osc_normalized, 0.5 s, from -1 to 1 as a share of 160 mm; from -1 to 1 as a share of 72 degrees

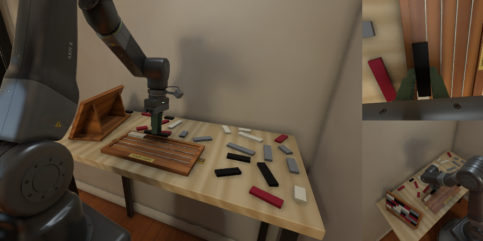R 476 37 54, -14 -2 -99, -98 -16 14, 23. Base. Camera -20 -363 342, 80 47 -37, 51 -86 0

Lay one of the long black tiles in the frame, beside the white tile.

[-0.005, 0.004, -0.059, -0.004, 0.003, -0.018, 0.75, 0.000, 0.000, 0.000]
